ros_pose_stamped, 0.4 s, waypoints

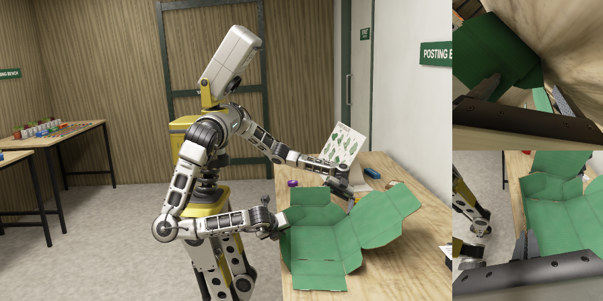R 285 -142 859, 22 75 -62, 90 9 43, 3. L 479 82 872, -16 -93 -33, 85 4 -52, 107. Base. Camera 420 -1305 1476, -25 93 -25, 97 24 -8
right_pose: {position: {x: 0.2846, y: -0.1418, z: 0.8593}, orientation: {x: -0.539, y: -0.722, z: -0.408, w: 0.150}}
right_gripper: {position: 0.0031}
left_pose: {position: {x: 0.4792, y: 0.0824, z: 0.8725}, orientation: {x: 0.447, y: 0.683, z: -0.530, w: 0.228}}
left_gripper: {position: 0.1072}
base: {forward: 0.0000, left: 0.0000, turn_left: 0.000}

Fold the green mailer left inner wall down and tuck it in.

right_pose: {position: {x: 0.2924, y: -0.1402, z: 0.8621}, orientation: {x: -0.563, y: -0.721, z: -0.354, w: 0.197}}
right_gripper: {position: 0.0000}
left_pose: {position: {x: 0.4636, y: 0.0513, z: 0.8942}, orientation: {x: 0.490, y: 0.640, z: -0.501, w: 0.317}}
left_gripper: {position: 0.0921}
